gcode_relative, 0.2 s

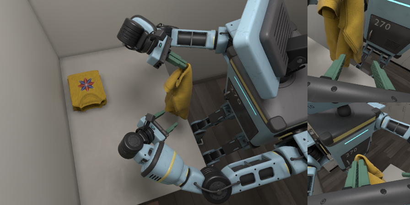R 369 -145 479, -77 51 -38, 56 83 -1, 2. L 440 -20 305, -84 -39 -38, -42 91 0, 60. Base. Camera 646 233 1053, -21 -40 -89, -95 30 8

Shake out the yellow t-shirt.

T1 G91 G1 X0.0 Y0.0 Z0.0 A0.0 B0.0 C0.0 S0.0
